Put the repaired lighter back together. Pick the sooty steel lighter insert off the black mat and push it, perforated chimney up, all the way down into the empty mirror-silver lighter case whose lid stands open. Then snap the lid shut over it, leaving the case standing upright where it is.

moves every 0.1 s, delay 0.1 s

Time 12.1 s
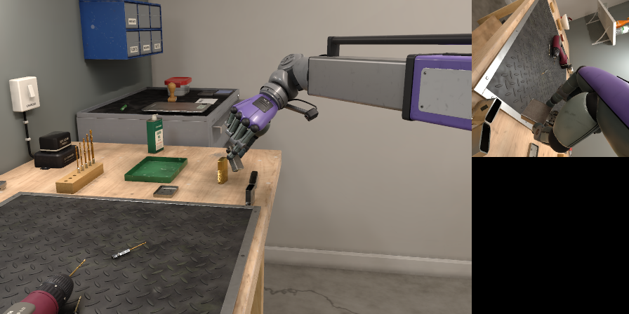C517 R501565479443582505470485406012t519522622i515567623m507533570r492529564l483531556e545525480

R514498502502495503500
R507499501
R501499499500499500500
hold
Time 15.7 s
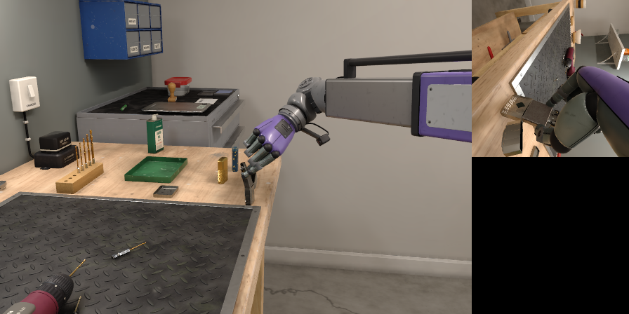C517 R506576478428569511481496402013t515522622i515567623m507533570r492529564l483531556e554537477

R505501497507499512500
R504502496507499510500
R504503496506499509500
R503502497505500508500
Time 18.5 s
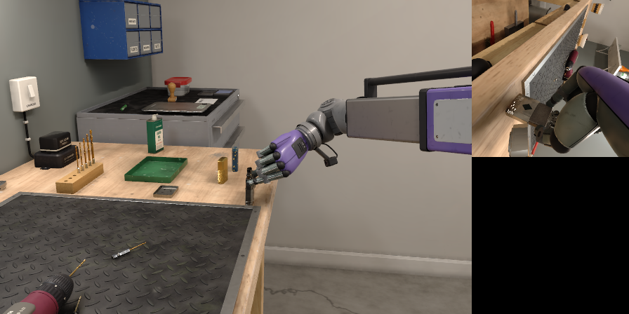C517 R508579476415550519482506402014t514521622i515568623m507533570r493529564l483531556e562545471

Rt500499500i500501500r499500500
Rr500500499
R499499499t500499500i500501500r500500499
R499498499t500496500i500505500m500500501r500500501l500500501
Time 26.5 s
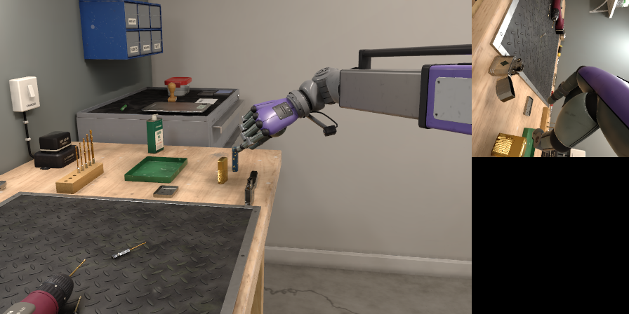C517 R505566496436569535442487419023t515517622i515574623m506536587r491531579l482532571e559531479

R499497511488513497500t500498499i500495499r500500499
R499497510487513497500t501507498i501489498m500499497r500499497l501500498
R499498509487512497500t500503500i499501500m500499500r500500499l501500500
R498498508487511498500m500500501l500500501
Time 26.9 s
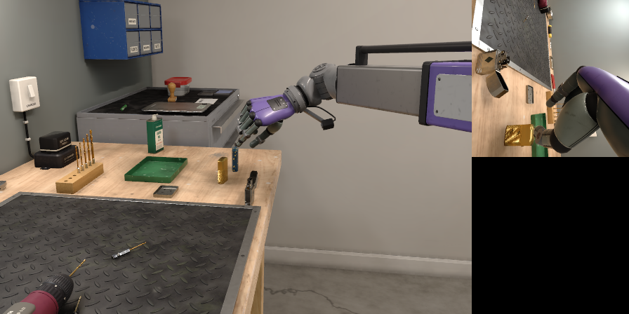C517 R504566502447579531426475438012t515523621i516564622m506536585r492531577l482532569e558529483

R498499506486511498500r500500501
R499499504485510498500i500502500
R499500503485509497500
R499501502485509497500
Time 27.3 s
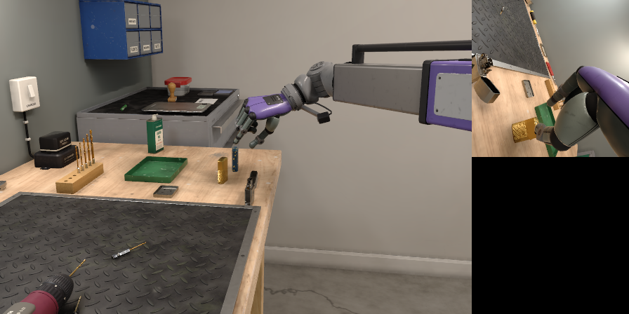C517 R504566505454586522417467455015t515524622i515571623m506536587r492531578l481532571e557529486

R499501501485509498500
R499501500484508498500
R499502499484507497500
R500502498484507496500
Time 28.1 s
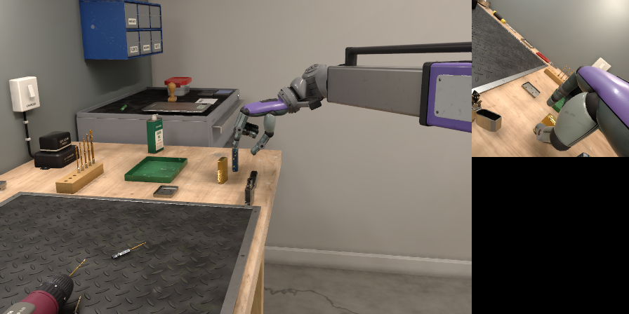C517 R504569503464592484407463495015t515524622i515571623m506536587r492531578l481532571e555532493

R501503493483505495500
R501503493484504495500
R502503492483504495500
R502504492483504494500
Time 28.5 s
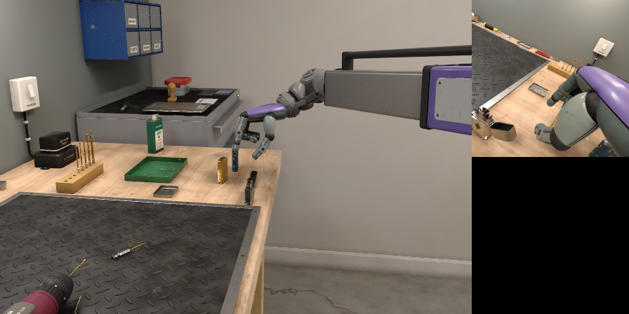C517 R505570500469588463405471510015t515524622i515571623m506536587r492531578l481532571e555534496

R503504491483503494500
R503504490483502494500
R504503490483502493500
R504503490484501493500
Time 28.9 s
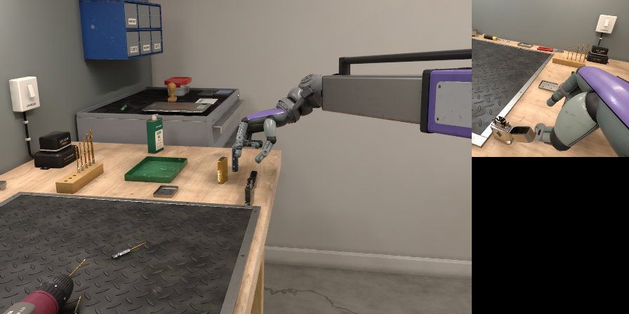C517 R506572497474580445404482520015t515524622i515571623m506536587r492531578l481532571e554537498

R504503490486500494500
R504502491488500495500
R503501493491500496500
R502500495494500497500
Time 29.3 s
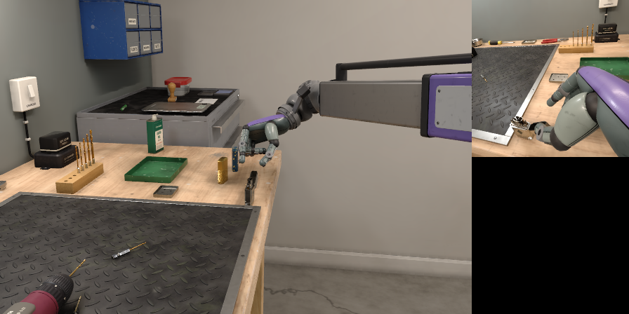C517 R508573492480568429403496523015t515524622i515571623m506536587r492531578l481532571e554540500

R501500497
hold
R500499498500499500500
hold
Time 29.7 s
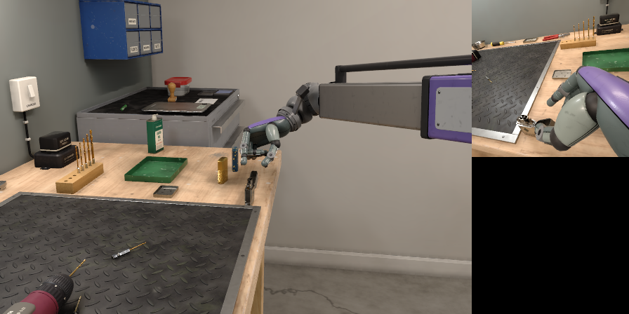C517 R509574491482564426403500523015t515524622i515571623m506536587r492531578l481532571e553541501

R499499499500500500500
hold
R500501499
R500503498500499500500
R499507499
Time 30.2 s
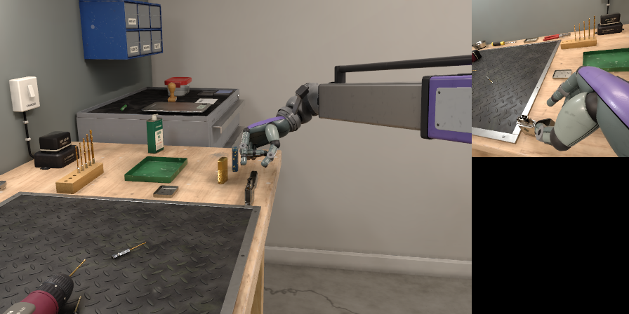C517 R509574491483564425403500523015t515524622i515571623m506536587r492531578l481532571e553542501

R499510499500498500500
R499511499501498500500
R499510499501498500500
R499507499500498500500
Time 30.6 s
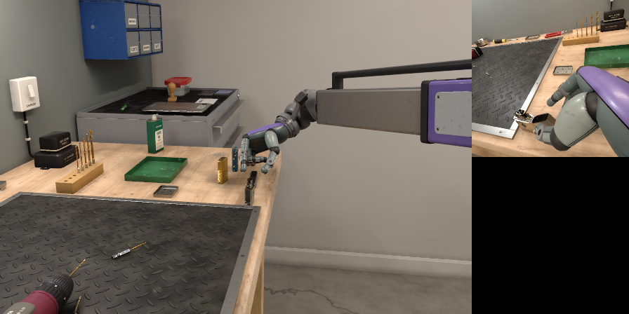C517 R509578491484564425402500521015t515524622i515571623m506536587r492531578l481532571e552545502

R499504499
hold
R500500498
hold
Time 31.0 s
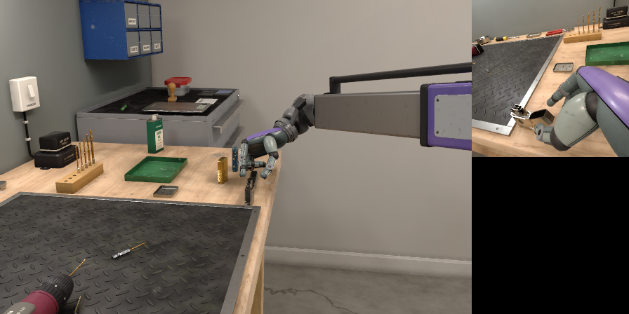C517 R509581492486564424402500519015t515524622i515571623m506536587r492531578l481532571e552547503

hold
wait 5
R501499498t500505500i500497500
R502499498t500506500i500495500
Rt500506500i500495500
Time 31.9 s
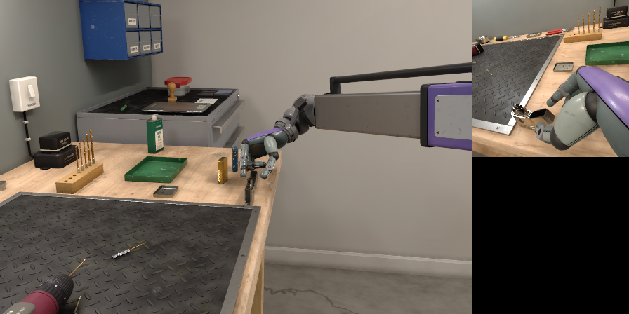C517 R509581491486564425402500519010t515527622i515568623m506536587r492531578l481532571e552547502

Rt500505500i501494500
Rt500505500i501495500
Rt500505499i501495499
Rt500505500i501495499
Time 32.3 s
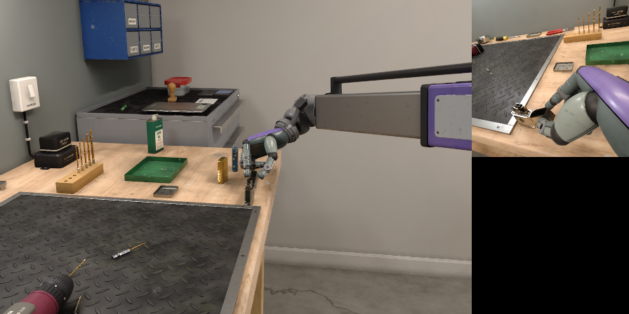C517 R509581491486564425402500519001t515533622i516562622m506536587r492531578l481532571e552547502

Rt500503498i500496499
Rt501512495i501488497m500499497r500499497l501500497
Rt502519491i503480494m500498496r500499496l502499496
Rt503521491i504478493m500498496r500499496
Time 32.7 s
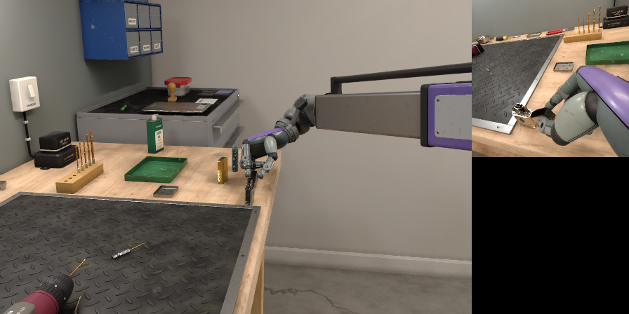C517 R509581491486564425402500519000t515535621i516561622m506535585r492530576l482532568e552547502

Rm500498496r500499496l502500496
Ri502478492m500498496r500499496l502500496
R500498498502500499500t504521491m501499496r500499496l501499496
R500495497508501498500m501499496r500499496l501499496
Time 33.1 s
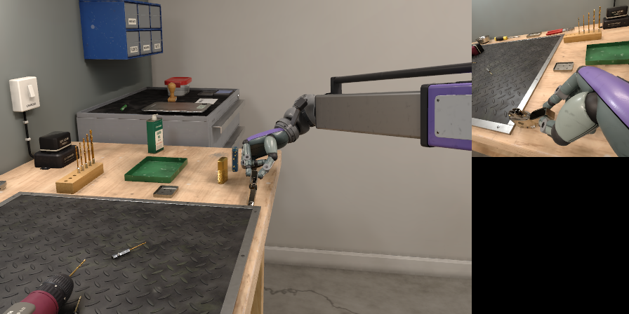C517 R509581491486565425402500519000t514534621i517560622m506533580r492529572l484531563e552547502

R499493495515502497500t505522491i503479493m500499496r500499496l500499496
R499492493519502496500m500499496r500499496
R499492493519501496500m500499496r500499496l500500498
R499492493519500496500
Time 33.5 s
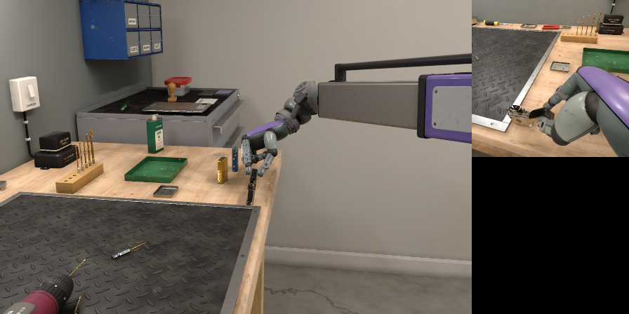C517 R509579490488582444402500521000t515534622i519559622m507532575r492528568l483530559e552537492

R498493493519500496500m500500497r500500497l500501499
R498494492519500496500
R498494491519500496500
R499494491519500496500t505523490m500501498r500501498l501500500
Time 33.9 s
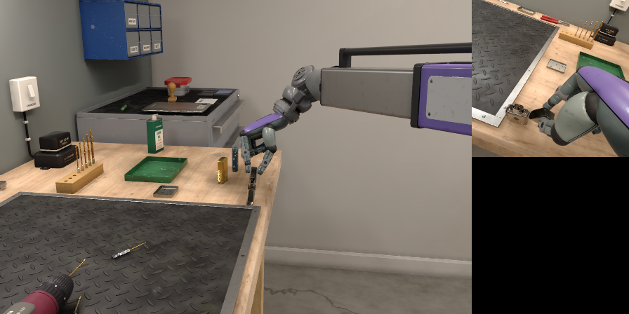C517 R509577488493595469402500522000t515534622i519559622m507532572r492528566l483531557e550529478

R498495491518500495500
R498495491518500495500
R498496490519500496500
R498497490519500496500
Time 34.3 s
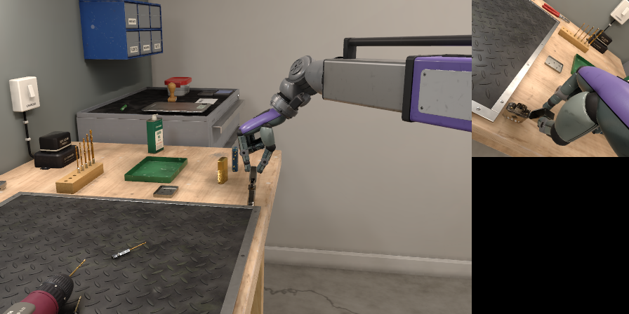C517 R508575486499600492402500522000t515534622i519559622m507533570r492529565l483531557e548525467

R498498490518499496500t506523490i501481493r499500498
R498498490518500496500
R498499491517500496500
R499499494511500497500
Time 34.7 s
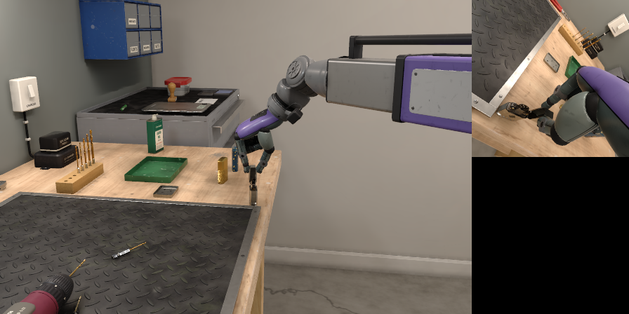C517 R508575483505597522402500522000t516533622i522558622m507533570r492528564l483531557e545524448

Rt506523490i498480492
R500500499501500500500
Rt507523490i500481493
R500499498t505523490i503481494
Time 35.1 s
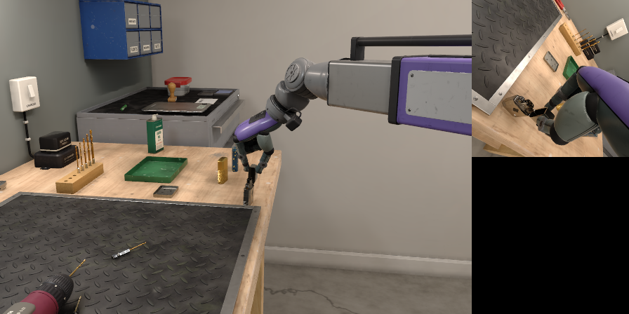C517 R508575483506596526402500521000t518534622i516559622m507533570r492528564l483531557e545524446

hold
hold
Rt500523490
hold
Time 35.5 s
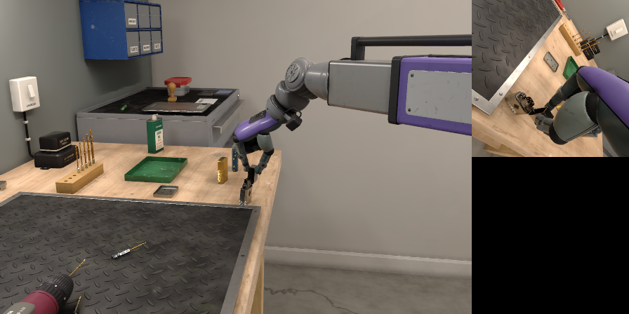C517 R508575483506596526402500521000t520534622i516559622m507533570r492528564l483531557e545524446

hold
Rt500522490
hold
hold
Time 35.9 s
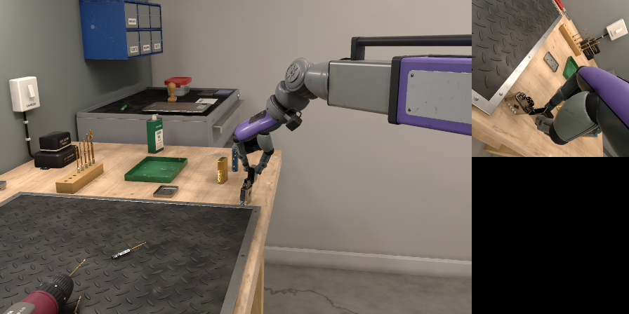C517 R508575483506596526402500521000t520534622i516559622m507533570r492528564l483531557e545524446

hold
Rt499522490
hold
hold
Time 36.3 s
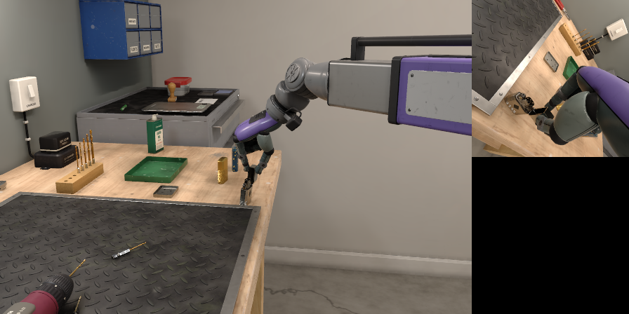C517 R508575483506596526402500521000t519534622i516559622m507533570r492528564l483531557e545524446

hold
hold
hold
Rt499522491i504480493
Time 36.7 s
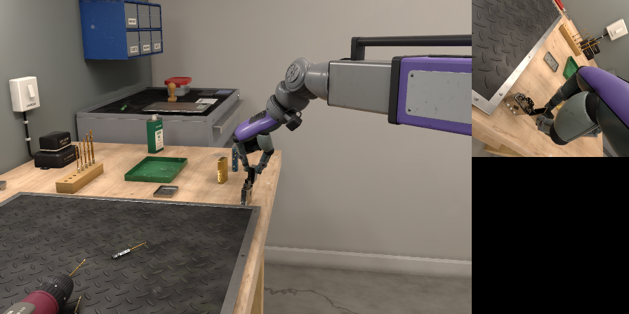C517 R508575483506596526402500521000t519534622i516559622m507533570r492528564l483531557e545524446

hold
hold
hold
Rt507520491i496479492
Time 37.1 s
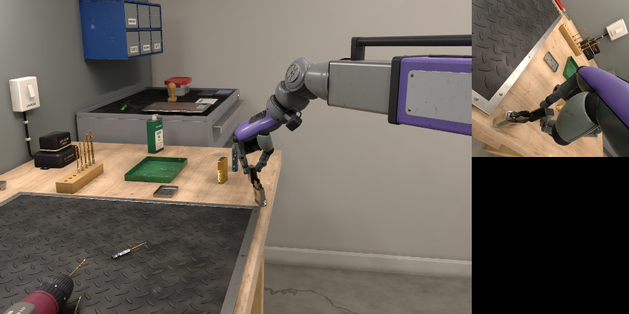C517 R508575483506596526402500521000t511537621i525558622m507533570r492528564l483531557e545524446

hold
Rt511520492
Rt509522490i504481493
hold
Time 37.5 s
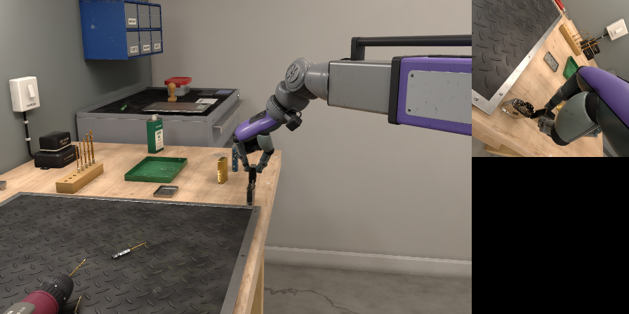C517 R508575483506596526402500521000t517534622i517559622m507533570r492528564l483531557e545524446

Rt503521491i502482494
R499500495t501516494i498483495
R497501489t501514495i499485495
R497503486t502512496i502488497
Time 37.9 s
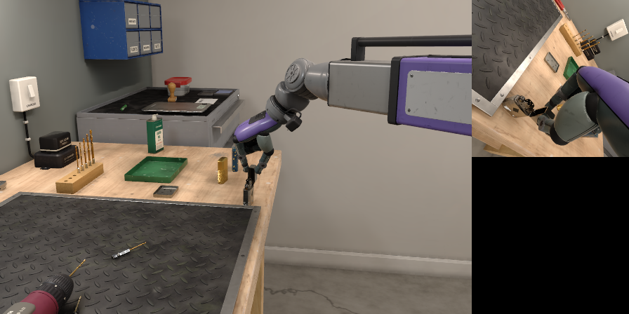C517 R507575481506596526402500522000t517534622i516560622m507533570r492528564l483531557e545525444

R497505486t502512496i501490497
R497507487t501511496i501492498
R498509489t500511496
R498510491t499510497
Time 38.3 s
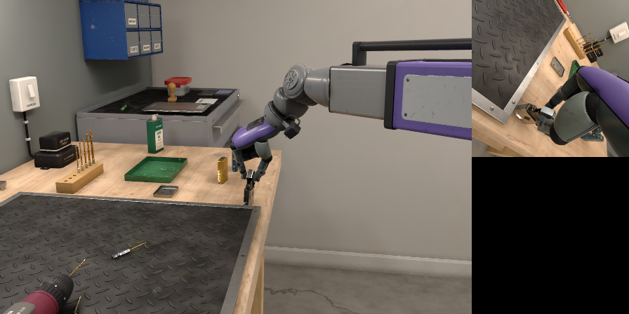C517 R506577476506596526402500522000t519534622i516560622m507533570r492528564l483531557e544526440

R499511493i501493498
R499508496t499509497
hold
hold
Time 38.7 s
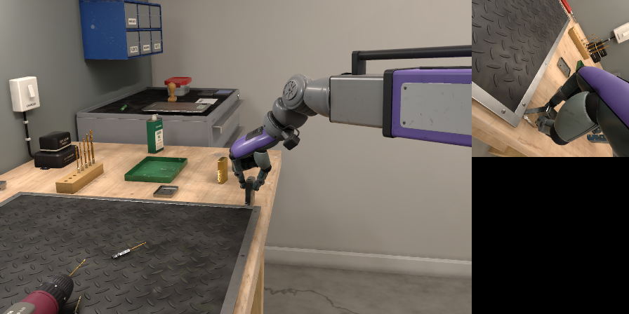C517 R505581474506596526402500522000t517534622i516560622m507533570r492528564l483531557e544530438

hold
hold
hold
R500500500
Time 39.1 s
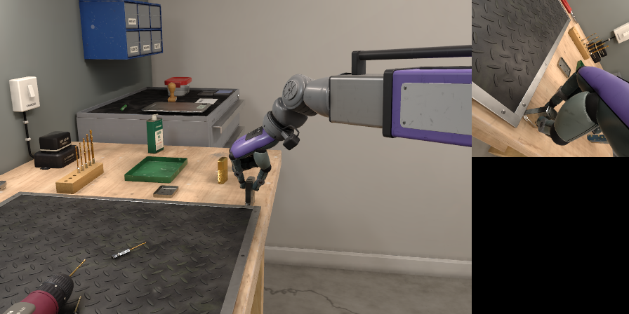C517 R505581474506596526402500522000t517533622i516560622m507533570r492528564l483531557e544530438

hold
hold
hold
hold
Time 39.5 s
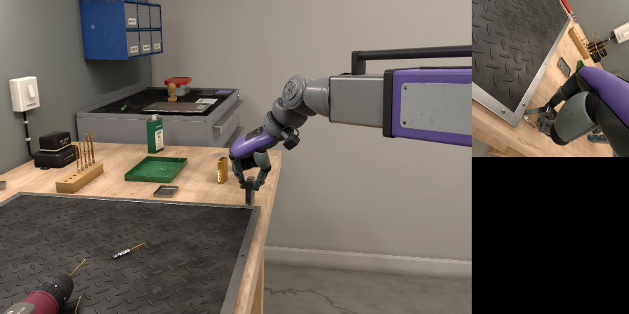C517 R505581474506596526402500521000t517533622i516560622m507533570r492528564l483531557e544530438

hold
hold
R500501499t500507498i501494499
Rt500502500i500498500r500500499
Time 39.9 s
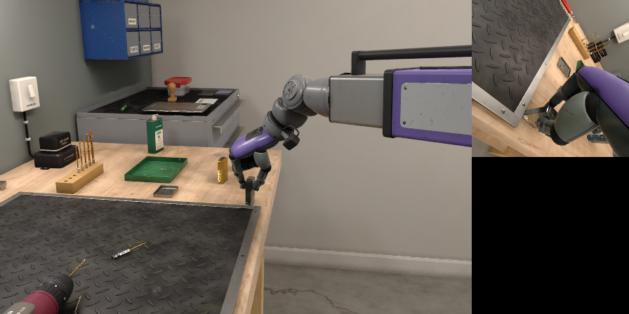C517 R506582474506596526402500522000t517533622i516560622m507533570r492528564l483531557e544530438

Rt500499500i500501500r500500499l500500499
Rr499500500l499500500
Rt500499499i500501500r499500500l500500501
Ri500501500r500500501l501500501
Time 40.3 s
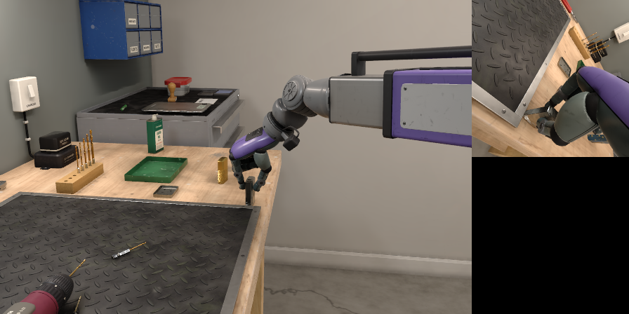C517 R506582474506596526402500521001t516532622i516562622m507533570r491528565l482531556e544530438

R500498499t500497500i499503501r501500500l501500500
R500495499t500494500i499507501m500500504r500500503l500500502
R500492499t499491501i499509501m500501506r500501506l500501505
R500489499t499490500i500510500m500502511l500499508
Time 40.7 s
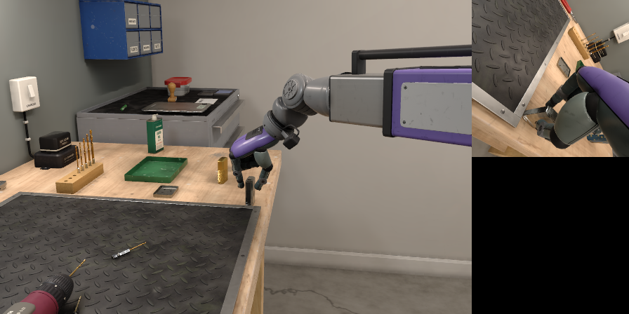C517 R506580474506596526402500521010t516526622i515568623m507533574r492528568l483531559e544529438

R501485500t499494500i500507500m500501505r499502508l500501510
R502481501m499500507r499502506l500501508
R504477502m499501506
R506473503r500501502
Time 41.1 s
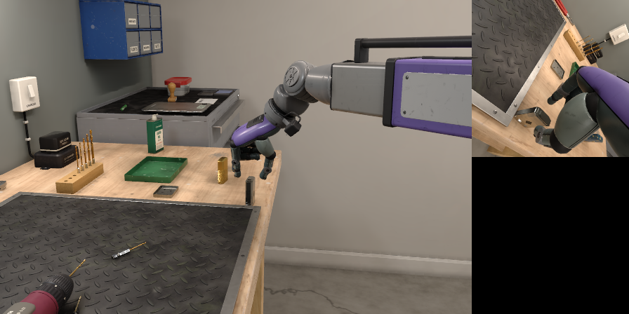C517 R506574475506596526402500521019t515520622i515575623m506534582r491531577l482531568e545525438

R507474504l500501502
R506476504m500501502l500501502
R504483503
R503489501m500501501
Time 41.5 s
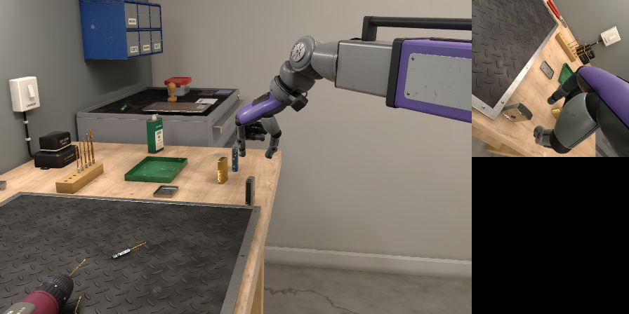C517 R509563477506596526402500521020t515520622i515575623m506535586r491532578l482532570e547516440

R502494500
hold
hold
hold
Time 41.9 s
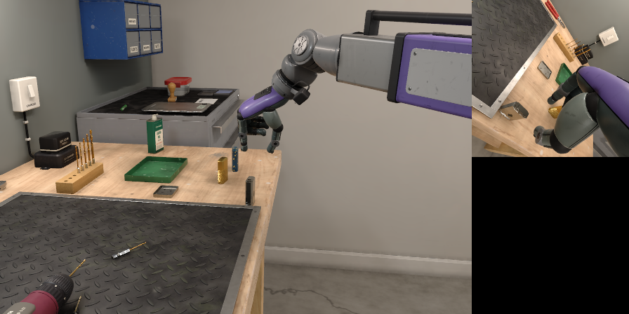C517 R510562477506596526402500521021t515520622i515575623m506536587r491532578l482532570e547513440

hold
hold
hold
hold
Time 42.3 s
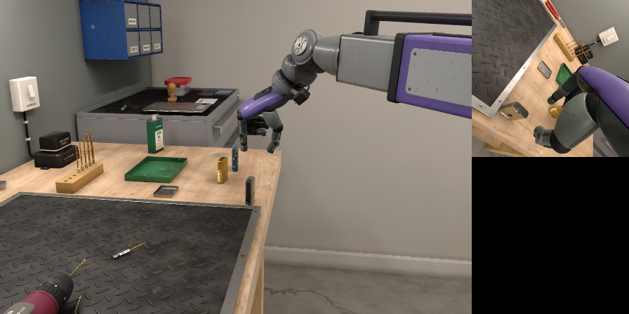C517 R510562477506596526402500521021t515520622i515575623m506536587r491532578l482532570e547514440

hold
hold
hold
hold
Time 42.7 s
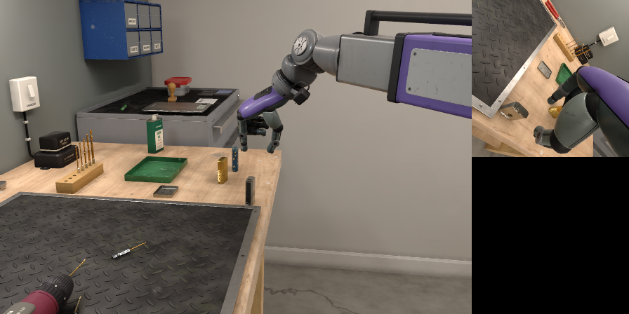C517 R510562477506596526402500521021t515520622i515575623m506536587r491532578l482532570e547514440

done
